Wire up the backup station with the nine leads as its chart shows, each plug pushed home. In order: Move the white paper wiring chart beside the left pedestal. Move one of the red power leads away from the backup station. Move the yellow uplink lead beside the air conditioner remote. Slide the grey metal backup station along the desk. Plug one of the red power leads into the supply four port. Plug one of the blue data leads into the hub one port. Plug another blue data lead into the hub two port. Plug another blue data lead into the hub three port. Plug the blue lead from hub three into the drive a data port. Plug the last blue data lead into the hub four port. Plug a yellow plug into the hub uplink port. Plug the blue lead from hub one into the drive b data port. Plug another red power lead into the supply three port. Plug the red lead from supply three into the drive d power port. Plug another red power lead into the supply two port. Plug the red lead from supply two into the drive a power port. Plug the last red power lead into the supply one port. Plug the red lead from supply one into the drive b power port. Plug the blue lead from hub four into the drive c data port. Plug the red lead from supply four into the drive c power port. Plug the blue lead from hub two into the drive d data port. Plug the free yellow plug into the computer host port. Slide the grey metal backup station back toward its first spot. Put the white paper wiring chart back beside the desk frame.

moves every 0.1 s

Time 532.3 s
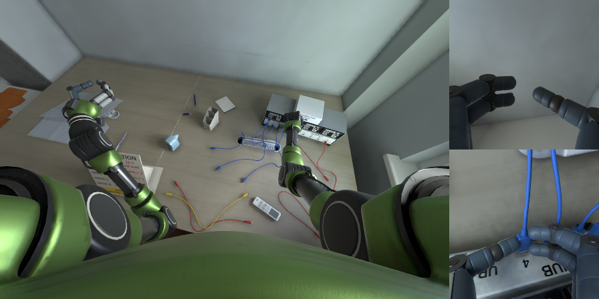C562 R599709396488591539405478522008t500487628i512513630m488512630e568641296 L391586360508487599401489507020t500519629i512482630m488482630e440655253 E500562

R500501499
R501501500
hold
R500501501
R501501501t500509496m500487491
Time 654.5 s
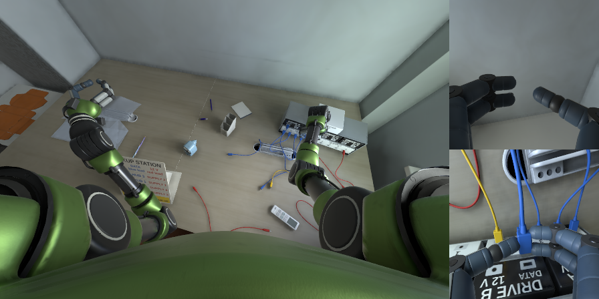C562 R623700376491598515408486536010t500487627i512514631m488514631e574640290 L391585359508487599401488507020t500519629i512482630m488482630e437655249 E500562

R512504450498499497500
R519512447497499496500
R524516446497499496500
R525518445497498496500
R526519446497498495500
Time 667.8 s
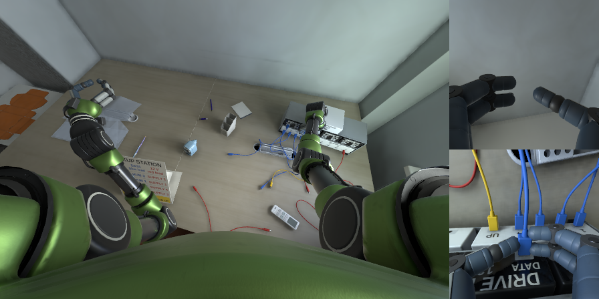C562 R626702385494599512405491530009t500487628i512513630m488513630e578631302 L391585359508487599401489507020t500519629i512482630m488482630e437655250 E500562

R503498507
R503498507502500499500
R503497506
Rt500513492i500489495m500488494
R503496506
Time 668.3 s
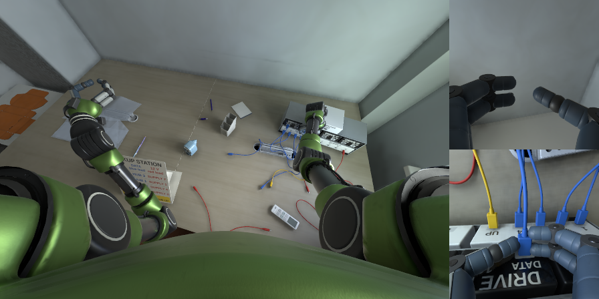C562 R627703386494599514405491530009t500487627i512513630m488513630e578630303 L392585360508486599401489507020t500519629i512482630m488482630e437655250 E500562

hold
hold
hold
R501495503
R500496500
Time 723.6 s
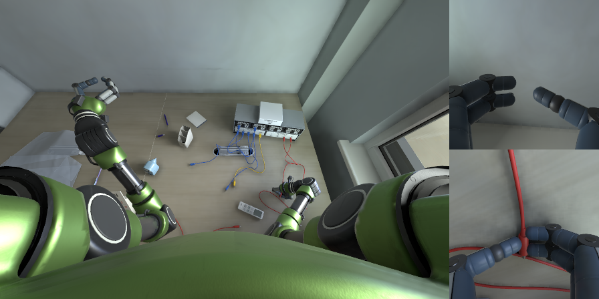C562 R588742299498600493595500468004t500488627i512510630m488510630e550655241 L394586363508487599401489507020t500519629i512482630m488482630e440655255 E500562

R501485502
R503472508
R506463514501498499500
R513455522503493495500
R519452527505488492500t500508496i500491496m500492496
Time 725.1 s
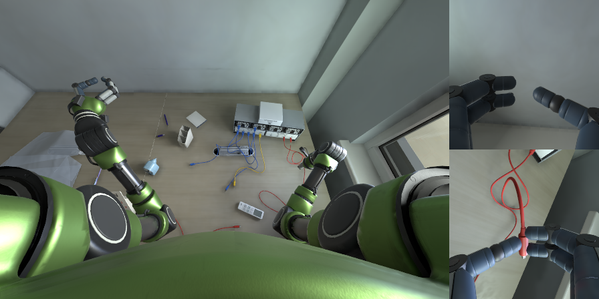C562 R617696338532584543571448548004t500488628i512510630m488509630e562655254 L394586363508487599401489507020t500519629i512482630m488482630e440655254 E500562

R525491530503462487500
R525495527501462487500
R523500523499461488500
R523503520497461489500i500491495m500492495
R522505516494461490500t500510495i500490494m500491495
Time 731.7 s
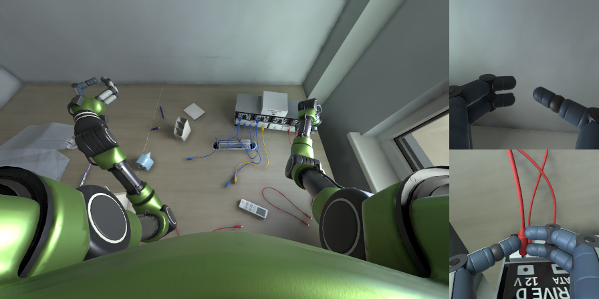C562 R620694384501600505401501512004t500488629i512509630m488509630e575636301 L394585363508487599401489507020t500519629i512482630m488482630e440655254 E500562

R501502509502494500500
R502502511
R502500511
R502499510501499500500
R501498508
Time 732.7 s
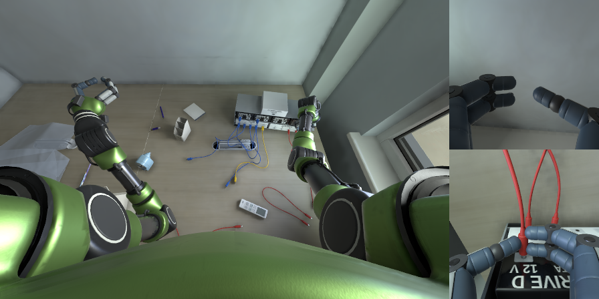C562 R621695392501600507400500506004t500488629i512510630m488509630e576631307 L394585363508487599401489507020t500519629i512482630m488482630e440655254 E500562

R501498506t500510494i500489492m500491494
R501499507t500512493i500488491m500490493
R501499508i500487492m500489493
R501498509
R502498510
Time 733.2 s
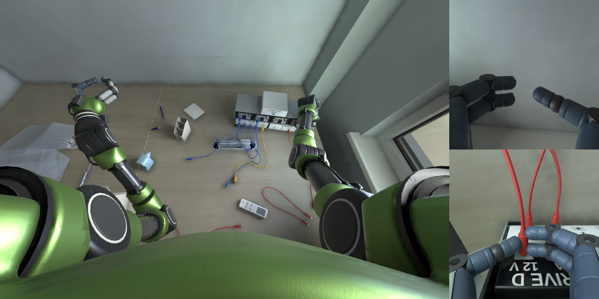C562 R622695394501600507400500506004t500489628i512510630m488509630e577629310 L394585363508487599401489507020t500519629i512482630m488482630e440655255 E500562

R502498510
R502498509t500513491i500489493
L501500500
hold
hold
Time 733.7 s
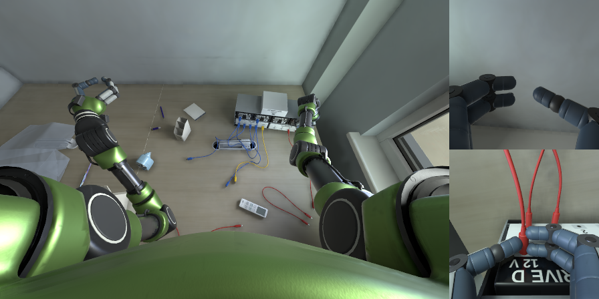C561 R622695396501600507400500506003t500490627i512510630m488509630e578627312 L394585364508487599401489507020t500519629i512482630m488482630e441655255 E500562

R501498509
hold
R501498508
R501498505
R500498502
R500498498
R499498496
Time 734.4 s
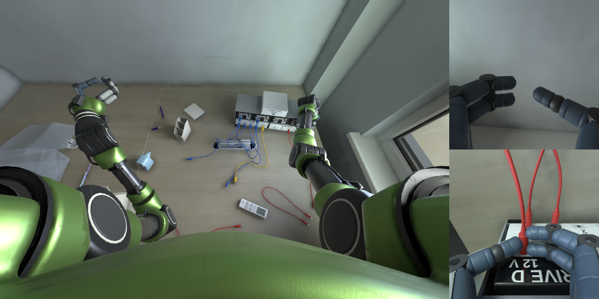C562 R622695395501600507400501506003t500490627i512510630m488509630e577628310 L394586363508487599401489507020t500519629i512482630m488482630e440655255 E500562

R499498496
hold
Rt500510494i500489495m500490494
R499499497t500508496i500491496m500492496
R499499497t500510495i500490495m500491495
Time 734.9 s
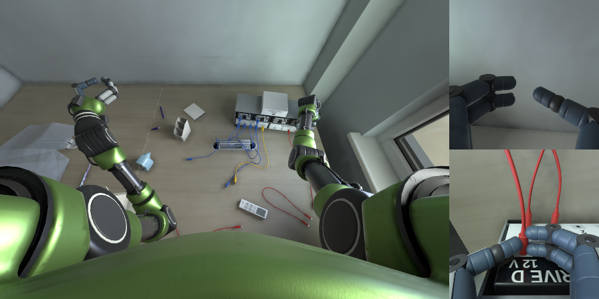C562 R621695393501600508400500506003t500490627i512510630m488509631e577630308 L394586363508487599401489507020t500519629i512482630m488482630e440655254 E500562

Rt500508496i500492496m500492496
Rt500503498i500497498m500497498
Rt500499500i500501500m500501500
Rt500498500i500502500m500502500
Rt500497500i500504500m500504500
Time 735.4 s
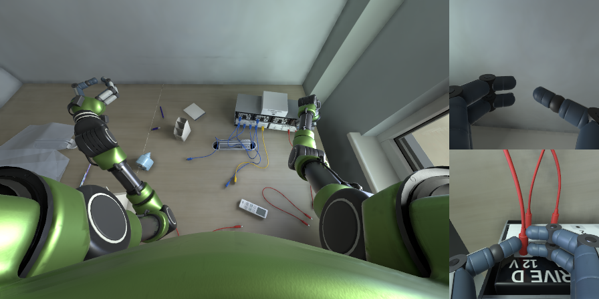C562 R621694393501600507400501506005t500488627i512511631m488511631e577630308 L394586363508487599401489507020t500519629i512482630m488482630e440655254 E500562

Rt500496500i500505500m500504500
Rt500492501i500506499m500508499
Rt500494502i500505500m500506500
Ri500503500m500504500
hold
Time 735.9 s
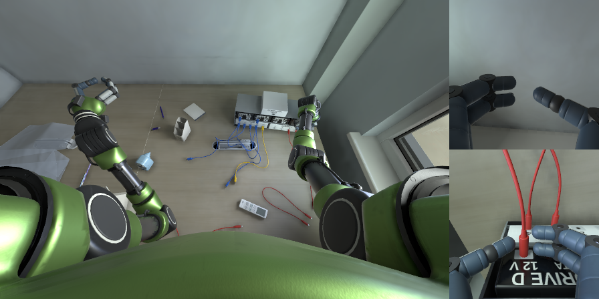C562 R621695393501600507400501506020t500481628i512517631m488518630e577630308 L394586363508487599401489507020t500519629i512482630m488482630e440655254 E500562

R500498498
R499496494
R498492489
R498485483
R498478479500501500500
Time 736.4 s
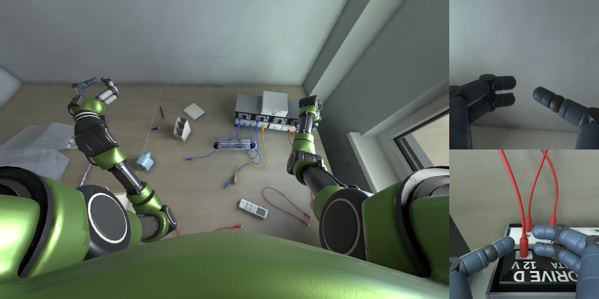C562 R621691389501600508400501506021t500480629i512518631m488518631e576633304 L394586363508487599401489507020t500519629i512482630m488482630e440655254 E500562

R501472474502505501500
R506470469504509501500
R515477461508517501500
R522486454511525501500
R529494447514532502500
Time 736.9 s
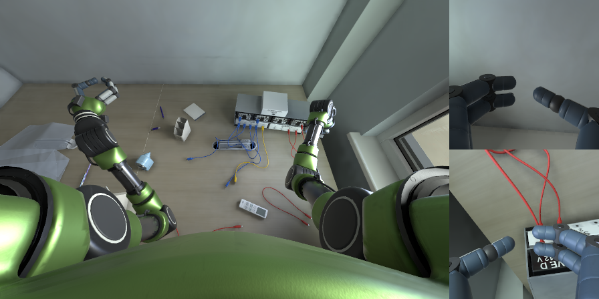C562 R627681373503598519405497530021t500480629i512518631m488518631e575642292 L394586363508487599401489507020t500519629i512482630m488482630e440655254 E500562

R531497444515535502500
R531498441516536501500
R529497440516537501500
R528495439516538501500
R527493438515538501500
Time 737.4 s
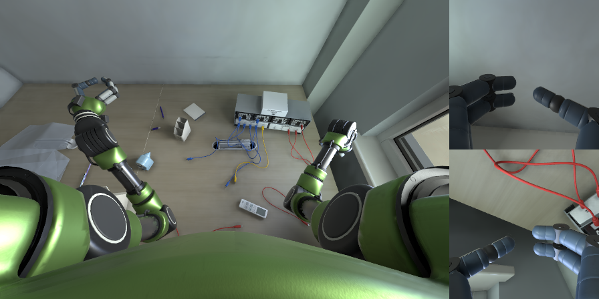C562 R640680350515592537432483571021t500480629i512518631m488518631e574650273 L394586363508487599401489507020t500519629i512482630m488482630e440655254 E500562

R525491438515538500500
R523489438515537500500
R522488437515537499500
R520488437515538499500
R519487437515538499500
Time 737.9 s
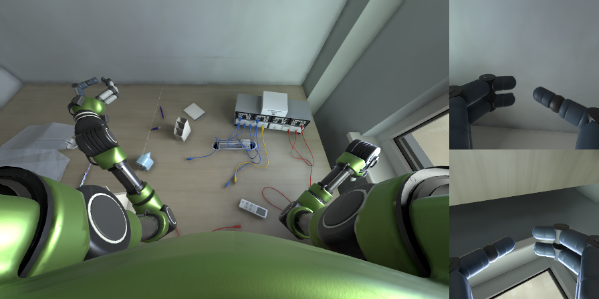C562 R651675322539581543481462591021t500480629i512518631m488518631e568654259 L394586363508487599401489507020t500519629i512482630m488482630e440655254 E500562

R518486437515537499500
R516486440515535498500
R514487443514534498500
R511488451512530498500
R509490459510524498500
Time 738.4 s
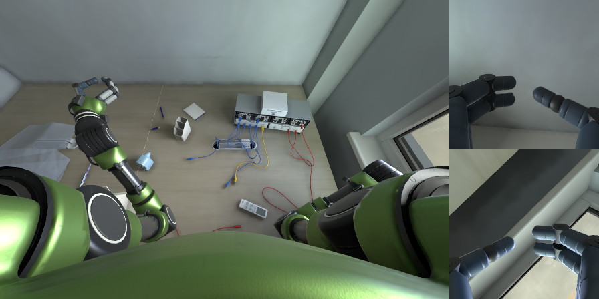C562 R660669294563571531530440574021t500480629i512518631m488518631e563655251 L394586363508487599401489507020t500519629i512482630m488482630e440655255 E500562

R505493474506515499500
hold
hold
hold
hold
hold
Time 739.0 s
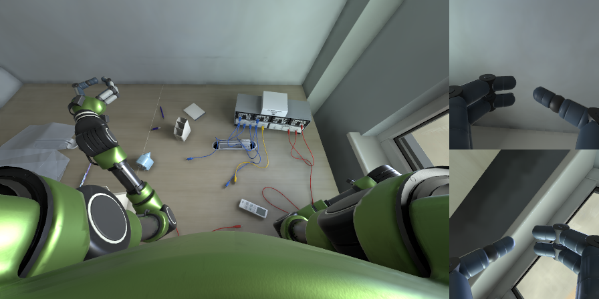C562 R661667290567569528537438569021t500480629i512518631m488518631e562655250 L394586363508487599401489507020t500519629i512482630m488482630e440655255 E500562

R500499499
R500495499e500496500 L500495499e500496500
R500488499e499488500 L500487499e500488500
R500479499e500480500 L500478499e499480501
R500471499e501476501 L499471498e498475503
R500469499e502475501 L499469498e498474504
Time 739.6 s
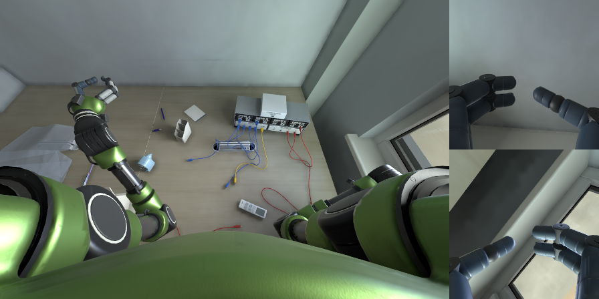C562 R661667289567569528536438569021t500480629i512518631m488518631e562654250 L394585363508487599401489507020t500519629i512482630m488482630e440654255 E500562

R500471499e501475501 L499471498e498474503
R500474499e500475500 L500474499e500475501
R500475499e499475500 L500475499e500475500
R500475499e499475500 L500475499e500475500
R500478499e498475499 L500478498e502476497
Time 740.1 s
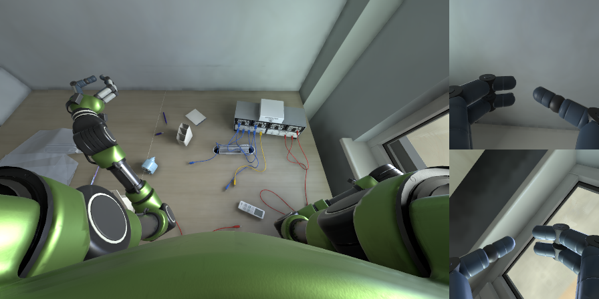C562 R661666289567569528536438569021t500480629i512518631m488518631e563655250 L394584363508487599401489507020t500519629i512482630m488482630e439655256 E500562

R500485499e497480498 L500485498e503480495
hold
L499498499
hold
hold
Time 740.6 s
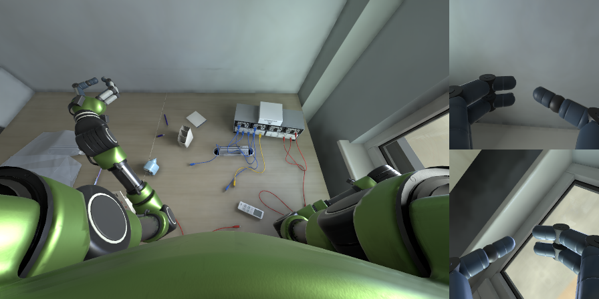C562 R661667290566569528537438569021t500480629i512518631m488518631e562655250 L394586363508487599401489507020t500519629i512482630m488482630e440655255 E500562

hold
hold
L500499498 B499503501
B495511501
B489524500
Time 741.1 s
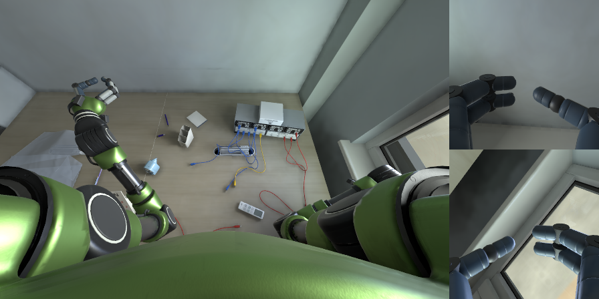C562 R660668289566570527537438569021t500480629i512518631m488518631e561655249 L394585363508487599401488507020t500519629i512482630m488482630e439655254 E500562

B484536499
B480545500
B476551501
B475555500
B474555501
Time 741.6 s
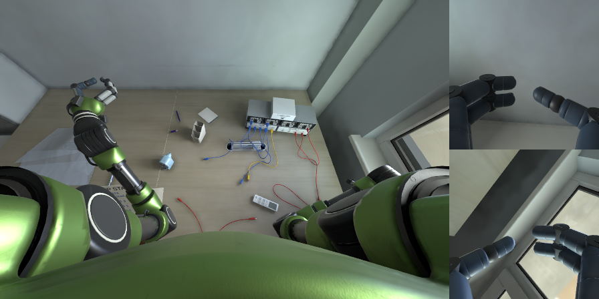C562 R660667289567569528536438569021t500480629i512518631m488518631e558656248 L394586363508487599401489507020t500519629i512482630m488482630e436655253 E500562

B475551502
B479545500
B483536499
R504503504500500500500 B489525500
B495513500
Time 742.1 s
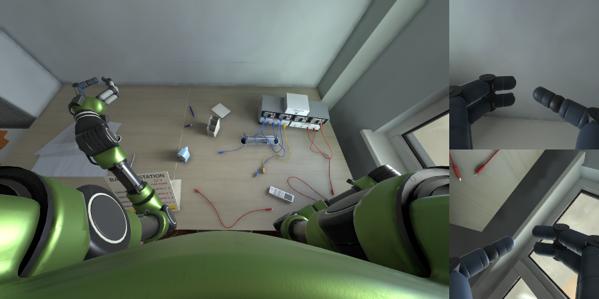C561 R662666290567569528536437569021t500480629i512518631m488518631e565655252 L395586364508486599401489507020t500519629i512482630m488482630e443655257 E500562

hold
hold
hold
hold
hold
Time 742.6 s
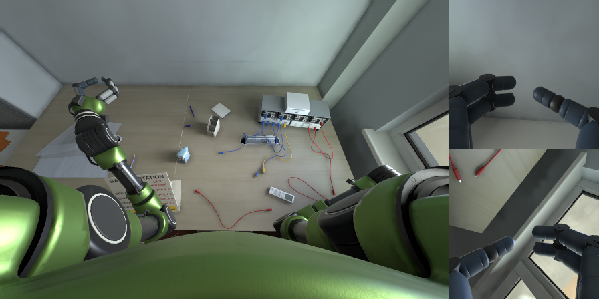C562 R661668290567569528536437569021t500480629i512518631m488518631e561655250 L394585363508487599401488507020t500519629i512482630m488482630e439655254 E500562

hold
hold
hold
hold
hold
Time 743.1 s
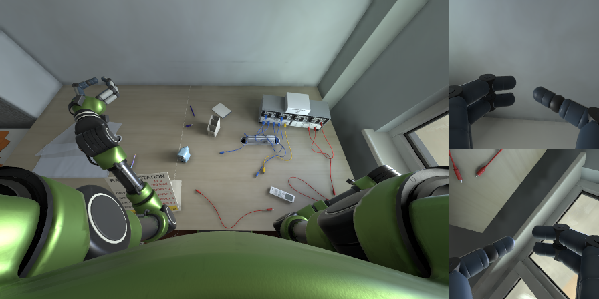C562 R661667290567569528536437569021t500480629i512518631m488518631e562655250 L394586363508487599401489507020t500519629i512482630m488482630e440655255 E500562

hold
R500501499t500499500i500501500m500501500
R504513500497498504500t500498500i500502500m500502500
R509528501494497508500
R514543502490496512500i500502500
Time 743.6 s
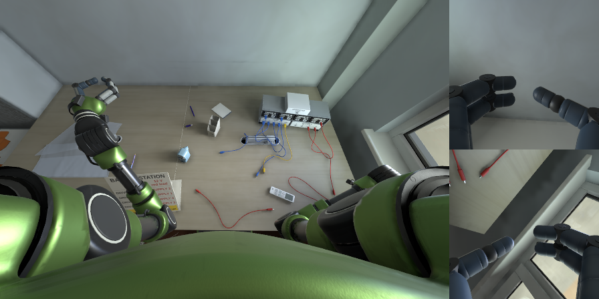C562 R663672290563573527538441572024t500479629i512519631m488520631e564655251 L394586363508487599401489507020t500519629i512482630m488482630e441655255 E500562

R516553502488495515500
R515561502488495518500
R512565501488496521500
R506567500488499522500
R501566500488501522500
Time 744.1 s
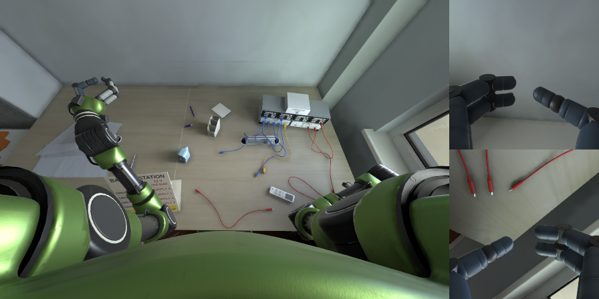C562 R668700291538591514546468583025t500478629i512521631m488520631e578652258 L394585363509487599401489507020t500519629i512482630m488482630e440655255 E500562

R493562499489503522500
R488555499490505521500
R483545499491506518500
R482534499493506514500
R487520498496504508500
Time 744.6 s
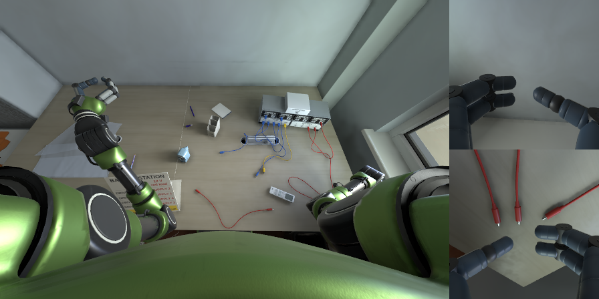C562 R662724290510599497557497582025t500478629i512521631m488520631e594645267 L394585363509487599401489507020t500519629i512482630m488482630e440655254 E500562

R493508498
R497501499500501501500
hold
hold
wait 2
R500499499
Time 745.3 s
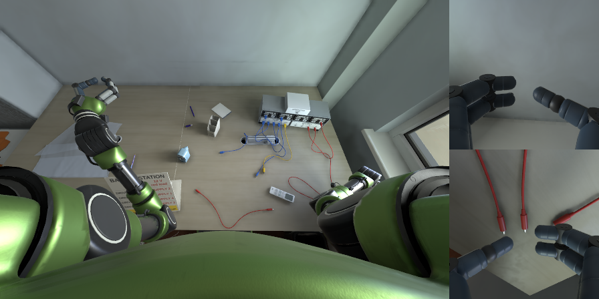C562 R661727290506600496559500581025t500478629i512521631m488520631e595644268 L394585363508487599401489507020t500519629i512482630m488482630e440655254 E500562

R501499498
hold
hold
hold
R499510500
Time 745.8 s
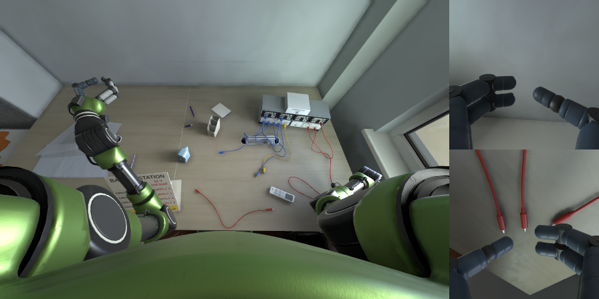C562 R661727290507600496559500581025t500478629i512521631m488520631e596644268 L394585363508487599401489507020t500519629i512482630m488482630e440655254 E500562

R499521500500501500500
R498527500
R499526500500501500500
R499522500
R499518500
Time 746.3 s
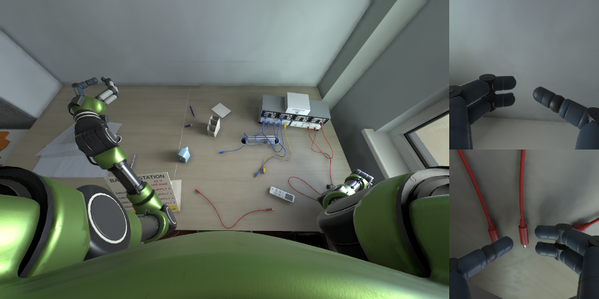C562 R661738290506600495560500580025t500478629i512521631m488520631e601640271 L394585363508487599401489507020t500519629i512482630m488482630e440655254 E500562

R498513499
R498509499
R498505499
hold
Rt500500501
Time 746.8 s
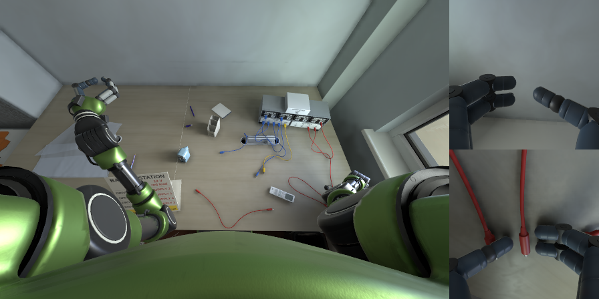C562 R661741291506600495560500580025t500479629i512521631m488520631e605638273 L394585363508487599401489507020t500519629i512482630m488482630e440655255 E500562

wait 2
Rt500504501i500495500m500495500
hold
Rt500505500i500495500m500495500
Rt500505500i500495500m500495500
Rt500505500i500495500m500495500
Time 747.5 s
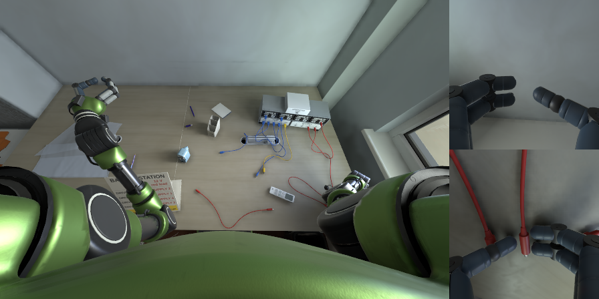C562 R661741291506600495560500580014t500484629i512515631m488515631e605637273 L394586363508487599401489507020t500519629i512482630m488482630e440655255 E500562

Rt500504500i500495500m500495500
Rt500504501i500495500m500495500
Rt500499501i500498500m500499500
Rt500505497i500496497m500496497
Rt500510493i500492495m500492495
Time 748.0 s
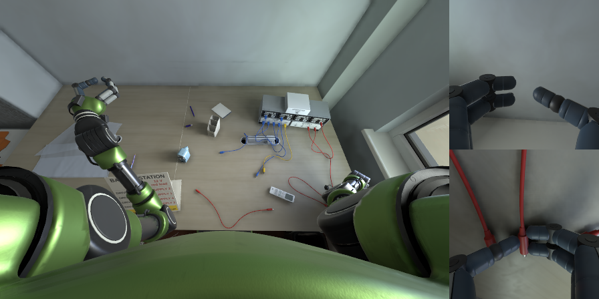C562 R661741291506600495560500580007t500487629i512511631m488511631e605637273 L394585363508487599401489507020t500519629i512482630m488482630e440655255 E500562

Rt500515490i500489493m500489493
Rt500513491i500490494
Rt500511493i500490495m500490495
Rt500508496i500492496m500492496
hold
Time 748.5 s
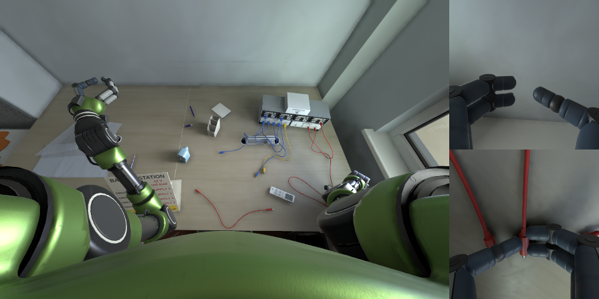C562 R661742291506600495560500580004t500489627i512510630m488510630e605638273 L394585363508487599401489507020t500519629i512482630m488482630e440655254 E500562

hold
R500495499
R500489499
R501479499
R500470499501499498500
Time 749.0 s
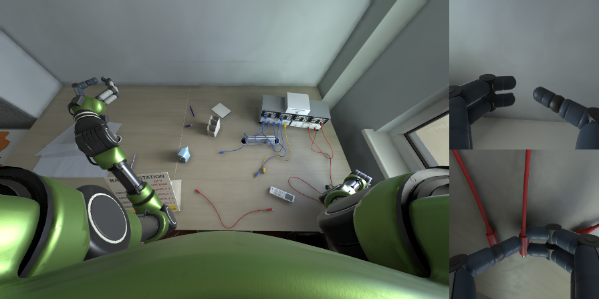C562 R661739290506600495560500580004t500489628i512510630m488510630e602640271 L394585363508487599401489507020t500519629i512482630m488482630e440655254 E500562

R499461499501497495500t500509495
R498454499500494492500t500511493i500491495m500491495
R497449499499488486500t500512492i500489494m500490494
R497447499497482480500t500513492m500489494
R496443499494477476500t500512492
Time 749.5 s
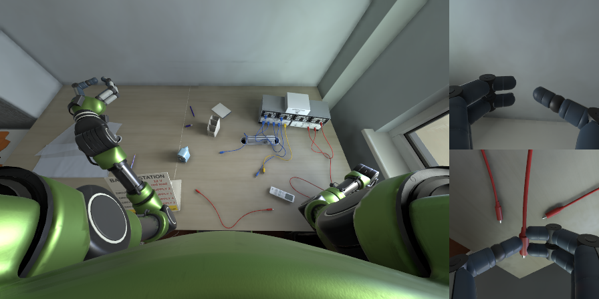C562 R661718290523597497548491587003t500490627i512510630m488510630e584650263 L394585363508487599401489507020t500519629i512482630m488482630e440655254 E500562

R496437498490473475500
R496431498485472475500
R496427498480472476500
R497425498476474477500t500510493m500490494
R497423498473476479500t500508496i500491496m500492496
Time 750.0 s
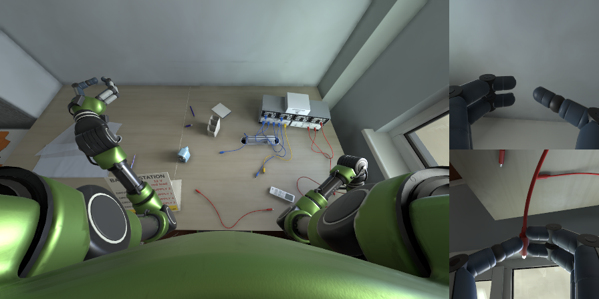C562 R660691290555583495509500600003t500490627i512510630m488510630e565655254 L394586363508487599401489507020t500519629i512482630m488482630e440655255 E500562

R496423497471480480500t500505498i500493497m500494497
R496422496469484481500t500503499i500495498m500496498
R496422496466489482500t500501500i500497498m500498499
R497423496465493483500
R497423497464498484500
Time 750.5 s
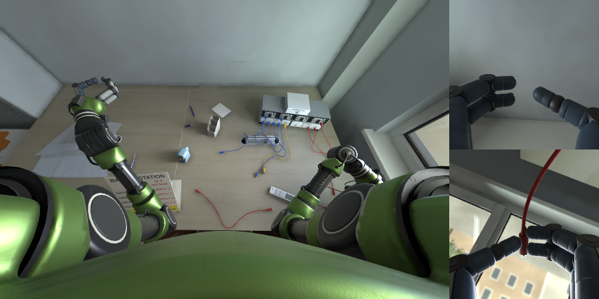C562 R659652288581554477490551586005t500488629i512511631m488510631e560655252 L394586363508487599401489507020t500519629i512482630m488482630e440655255 E500562

R497423497463503486500t500503499m500497499
R497424497463509487500i500496498
R498425497463514488500t500504498m500496498
R498428496464519489500
R498430496466523490500t500505497i500495498
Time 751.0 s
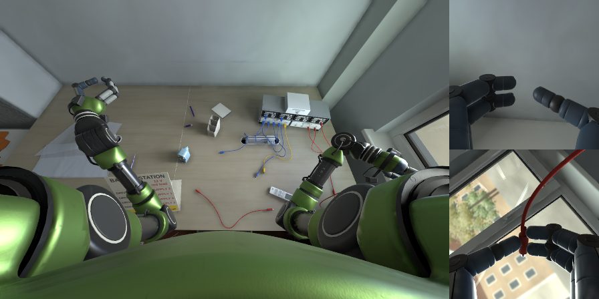C562 R658617285582516444513589545005t500488629i512511631m488510631e566654260 L394586363508487599401489507020t500519629i512482630m488482630e440655254 E500562

R498434497469526491500
R497438498474526492500t500506497i500494497m500495497
R492443501482522492500
R487449504491516491500t500507496i500493496m500494496
R481454507501508491500
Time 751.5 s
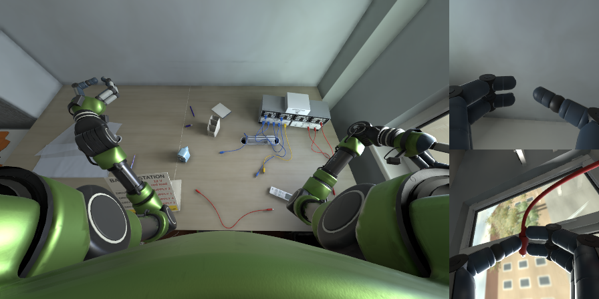C562 R654590285556483419533594504004t500489628i512510631m488510631e577650271 L394585363508487599401489507020t500519629i512482630m488482630e440655254 E500562

R477457509508502490500t500508495m500493496
R473459510512498489500i500492496
R471460512514495489500t500509495
R468460515515492490500i500491495m500492495
R465460517516489490500
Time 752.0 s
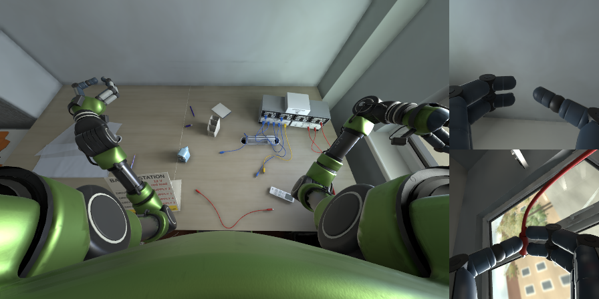C562 R643571290557490418547586522003t500490628i512510631m488510631e581645283 L394585363508487599401489507020t500519629i512482630m488482630e440655254 E500562

R460460520517486491500
R455460522517483491500
R452460523518480492500
R451460523518478492500t500509495m500491495
R451461523518477493500t500511493i500490494m500490494
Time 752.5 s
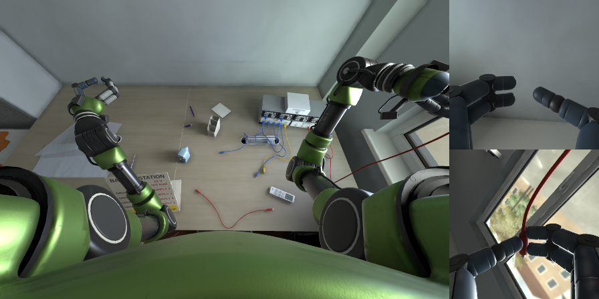C562 R626555300574501433547571553003t500490628i512510631m488510631e574636301 L394585363508487599401489507020t500519629i512482630m488482630e440655254 E500562

R451462523517476493500i500489493m500489493
R453464522516476494500t500512492i500488493
R456468520514477495500m500488493
R459473518512479496500
R463478517509481497500
